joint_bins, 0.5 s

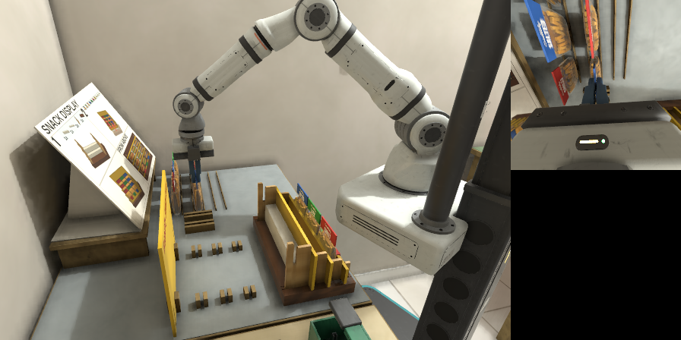R joints -49 44 85 0 51 74, 462 467 98, 0 0 -100, -42 -91 0, 3. Torso joints 495. Base. Camera -288 836 537, 70 -55 -45, -62 -79 0

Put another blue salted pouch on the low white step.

128 116 126 128 141 128 0 128 128 128 128
